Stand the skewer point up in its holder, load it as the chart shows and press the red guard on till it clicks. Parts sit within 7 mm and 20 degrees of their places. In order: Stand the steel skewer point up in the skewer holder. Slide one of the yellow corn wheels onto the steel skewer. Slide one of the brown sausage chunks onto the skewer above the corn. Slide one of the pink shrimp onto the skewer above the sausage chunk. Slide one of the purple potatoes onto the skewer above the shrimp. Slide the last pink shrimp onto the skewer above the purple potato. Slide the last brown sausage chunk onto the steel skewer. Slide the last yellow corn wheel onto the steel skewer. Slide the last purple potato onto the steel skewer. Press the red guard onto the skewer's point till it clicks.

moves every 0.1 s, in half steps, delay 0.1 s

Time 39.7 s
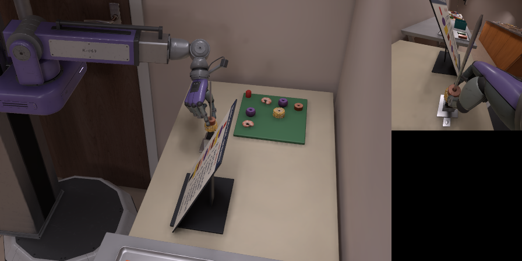C539 R501728545536591478450499414011t515524622i515566623m507532573r492529565l483531558e469682582

Rt500503500i500502500m500501503r500500501l500500502
Rt500493502i499514500m500501503r499500502l501500502
Rt500480502i499527498m500500506r499501506
Rt500469500i500530496m500500507r499501507l501500505
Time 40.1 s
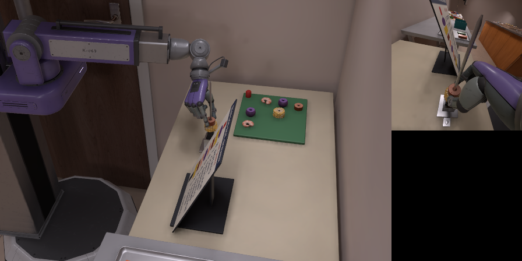C539 R501728545536591478450499414019t515521623i515575623m507533576r492529568l482530560e469682582

Rm499501507r500502506l500501508
Ri501512497m499503507r500502504l499502506
Rt500493499r500501503l499501504
Rm500502503l500501502
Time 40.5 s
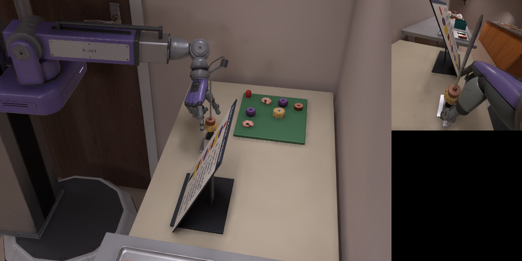C539 R501728545536591478450499414062t515492622i515603619m506535586r491532576l482532568e469682582

R498496501r500500501l500501502
R487486506r500500501l500501502
R477476513t500502500i500498501l500501502
R468470528500494500500t500506500i500495502
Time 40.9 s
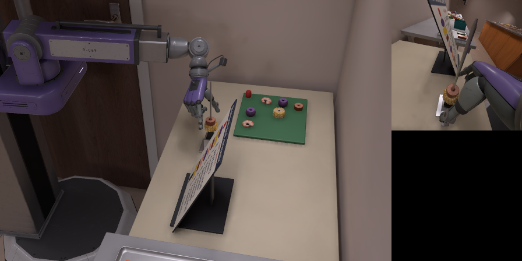C539 R499726547536591478450499414065t515490622i515603619m506536587r491532578l482532570e466680584

R472470539500486500500t500509499i500493502
R488488551501476502500t500510499i500491502
R509508554501468502500t500509499i500491501
R522520554501464502500t500510494i500491496
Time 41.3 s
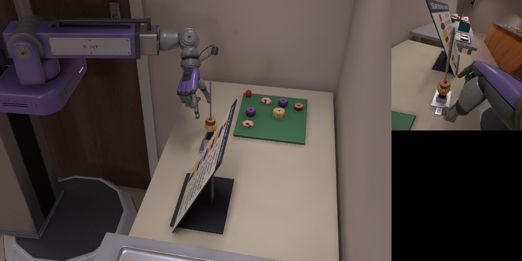C539 R496723557538591484464499407048t516502622i515593621m506536587r491532578l482533570e459678591

R526522549502462499500t500511488i500491491
R531524541502462499500t500510487i500491486
R535524534501464502500t500505491i500495492
R541526526501462502500t501505495i501496493
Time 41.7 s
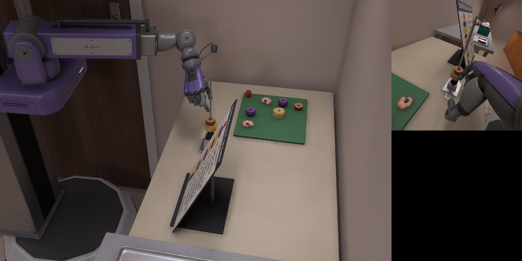C539 R503729567540592495490499400030t516514608i515581609m506536587r491532578l482533570e458682595

R542526515502462501500t500502499i500499500
R545526506502462501500t500505499i501495499m500499497r500499497l501499499
R548528501500464500500t500501500i500498498m500501500r500499500l501500501
R549530496500464500500t500502500i500498499m500500499r500500499l501500500
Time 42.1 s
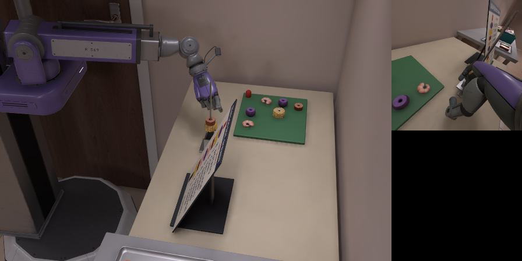C539 R513735570538592506517499402023t516518607i516577607m506536585r491531577l482532569e461687592

R550530494502462501500t500500499i500502498m500501501r500500501l500500501
R552532493502462501500i500501500m500500501
R552532493500464500500t500503499i500498499m500499499r500500498l500500499
R548532494499466498500t501500500i500500499m500500501r500500499l500500501
